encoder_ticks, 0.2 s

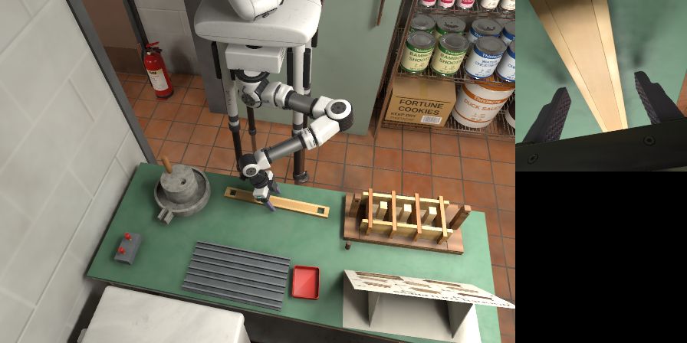R joints -75 99 101 136 -76 -96 -148, 572 138 24, 2 39 -92, -100 5 0, 72. Torso joints 668. Base. Camera 1321 320 1321, -55 -17 -82, -22 97 -6
1190,3170,3195,3598,1184,957,363,72,668,0,0,2048

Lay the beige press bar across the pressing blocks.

1187,3172,3212,3595,1197,972,366,72,667,0,0,2048
